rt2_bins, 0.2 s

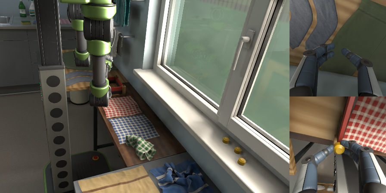R 195 188 88, 1 -5 -100, 34 -94 5, 15, tips 0 -16 143, 12 14 144, -12 18 146. L 178 703 172, 0 0 -100, -17 98 0, 16, tips 0 17 146, 12 -15 146, -12 -15 146. Base. Camera -176 -1207 822, 41 78 -48, 91 -41 10

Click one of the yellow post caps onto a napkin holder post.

0 128 128 131 128 128 128 254 128 128 128 128 128 128 128 128 128 128 128 128 128 128 128 223 128 128 128 128 128 128 128 128 128 128 128 128
